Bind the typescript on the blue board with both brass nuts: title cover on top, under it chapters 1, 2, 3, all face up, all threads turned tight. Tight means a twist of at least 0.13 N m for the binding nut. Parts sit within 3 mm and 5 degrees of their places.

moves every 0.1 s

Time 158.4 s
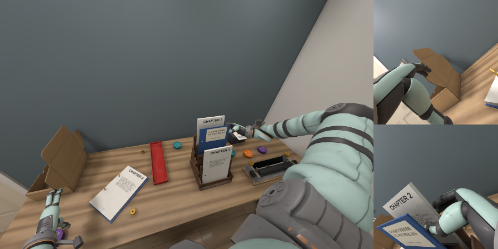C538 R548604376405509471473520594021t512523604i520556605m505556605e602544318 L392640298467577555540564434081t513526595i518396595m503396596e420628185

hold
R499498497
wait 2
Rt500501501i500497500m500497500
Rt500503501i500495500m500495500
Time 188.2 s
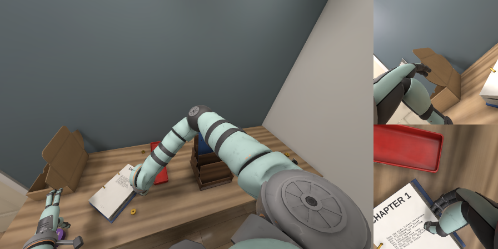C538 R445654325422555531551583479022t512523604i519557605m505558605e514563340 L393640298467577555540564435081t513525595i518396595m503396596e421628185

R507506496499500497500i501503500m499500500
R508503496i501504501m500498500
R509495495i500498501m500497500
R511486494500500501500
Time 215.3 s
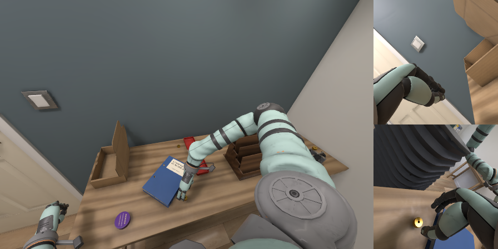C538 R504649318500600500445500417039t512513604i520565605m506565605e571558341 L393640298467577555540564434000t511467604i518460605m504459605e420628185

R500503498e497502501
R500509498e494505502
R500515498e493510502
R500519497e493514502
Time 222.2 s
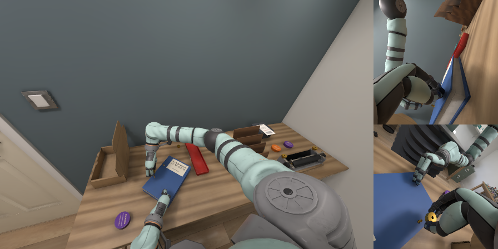C538 R464645340500600500484500401014t512524604i520551605m505550605e531588338 L481654317486572568461559429000t510462603i518461604m503458606e436633209

Re497527486
Rt501516495i499494498m500491496e495523487
Rt501518494i499493498m500490495
hold
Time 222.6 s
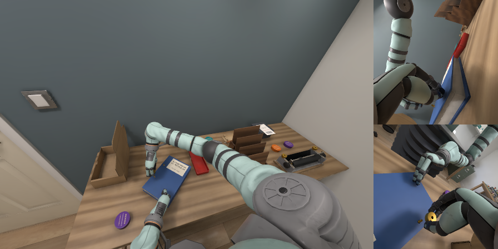C538 R464645340500600500483500401014t512524604i520551605m506550605e530597334 L481654317486572568461559429000t510462603i518461604m503458606e437633209

hold
R500502499
R501507498
R501509498
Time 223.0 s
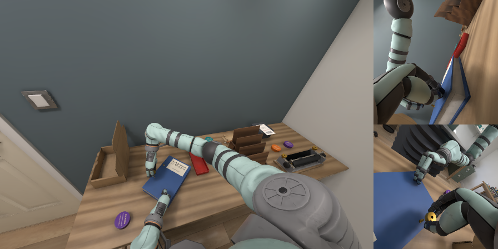C538 R464647340500600500484500401014t512524604i520551605m506550605e530598333 L481654317486572568461559429000t510462603i518461604m503458606e436633209

R501509498t502519493i498492497m499489495
R501508498
R500506499
R500504499
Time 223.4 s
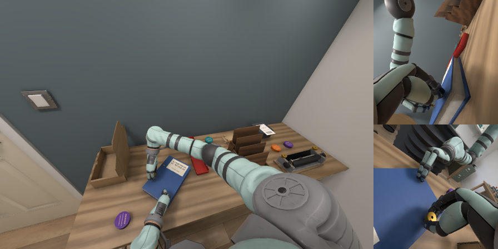C538 R464651340500600500484500401014t513524604i520551605m506550605e529599332 L481654317486572568461559429000t510462603i518461604m503458606e436633209

R500502499
R500501499
hold
hold
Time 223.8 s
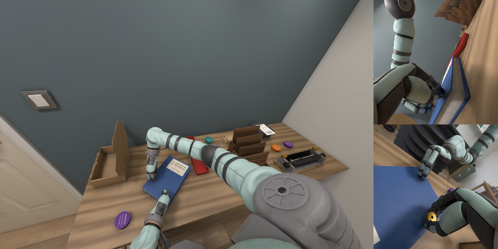C538 R464652340500600500484500401014t513524604i520551605m506550605e529600331 L481654317486572568461559429000t510462603i518461604m503458606e436633209

hold
R500499500t502518494
R500501500500501500500
R500500499501506500500t501517495i499493498m499490495
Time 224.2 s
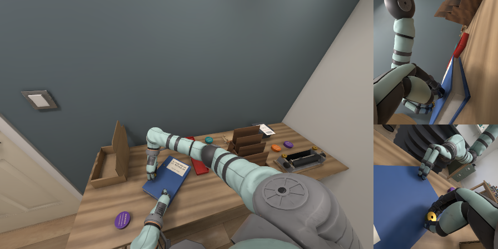C538 R464652340500600500482500402014t513524604i520551605m506550605e529600331 L481654317486572568461559429000t510462603i518461604m503458606e437633210

R500499499501514500500
R501499499500530500500t501516496m499490496 L500500499
R501499499500546500500t501516495i499494498e539518491
R501499499500552500500m499491496
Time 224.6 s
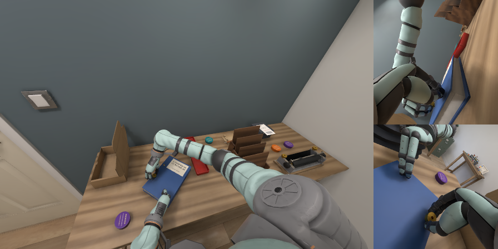C538 R464653340501600500443501418014t512523604i520550605m506550605e540605329 L481654317486572568461559429000t510462603i518461604m503458606e437633209

R501499499500552501500
R501499499500550501500e534517483
R501499499500546501500
R500499499500542500500t504515496m499489495
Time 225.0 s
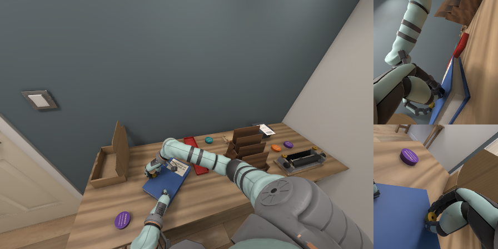C538 R464652340500600500401500486014t511524604i520551605m506551605e555612323 L481654317486572568461559429000t510462603i518461604m503458606e437633209

R500499498500539500500e509516480
R501499498501538500500
R501499498501538500500
R500499498500541500500e488524470
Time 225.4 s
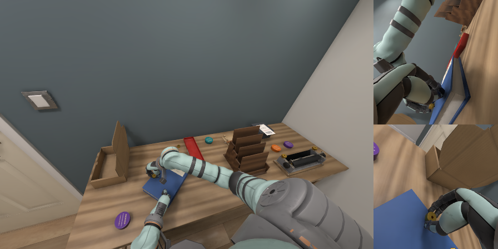C538 R464653340500600500409500542014t513524604i520551605m505551605e557619314 L481654317486572568461559429000t510462603i518461604m503458606e437633209

R500499498500543500500
R500499498501547499500
R499499498501550499500
R500499497500553499500e457512469
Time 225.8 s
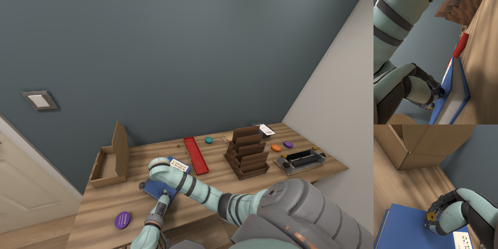C538 R464653340499600499460501592014t513524604i520551605m505551605e544629298 L481654317486572568461559429000t510462603i518461604m503458606e436633210

R500499497500554499500e458502485
R499498498501554499500e453497484
R499498498502550499500e449495477
R499498498501532499500
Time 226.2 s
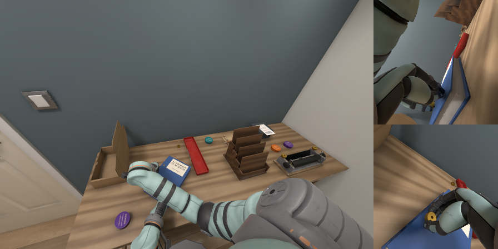C537 R465653340499600500533500595014t513524605i520551605m505550605e525629289 L481654317486572568461559429000t510462603i518461604m503458606e437633210

hold
R499498498
hold
Rt501512497i499495499m500492497
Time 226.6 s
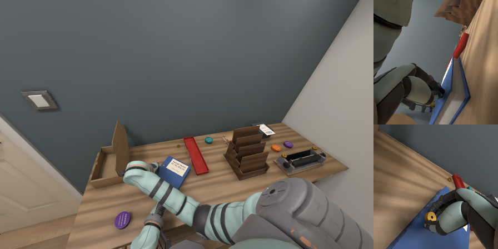C538 R465653340500600500537500593014t513524605i520551605m505550605e521629287 L481654317486572568461559429000t510462603i518461604m503458606e436633210

R499498498500499499500t500504499i500498499m500497499e502499505 L499501499
R499498499500497500500t500499500i500501500m500501500e505499509
R499498500500494500500t500498500e509500513 L499502500
R499498500500488500500t500498500i500502500m500501499
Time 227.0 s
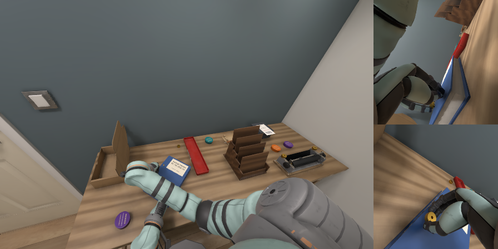C537 R464652340500600500530500595018t513522605i520553605m505553606e524628291 L481654317486572568461559429000t510462603i518461604m503458606e437633210

R499499500500472500500t500498500i500502500m500502500
R500499500500457500500t500495500i500506500m500507500 L499502500
R501499500499451500500t500496500m500507500
R501499500499449500500t500498500
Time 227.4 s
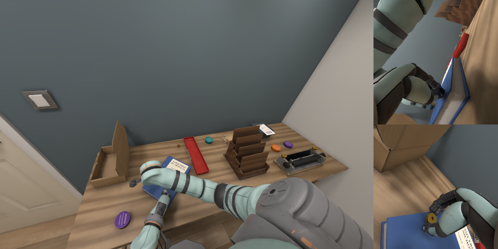C537 R464652340500600500469500595028t513518605i520558605m506559605e541626306 L481654317486572568461559429000t510462603i518461604m503458606e437633210

R501499500499449500500i500502500m500502500
R501499499499450500500
R501498499499452500500
R501498500499454501500
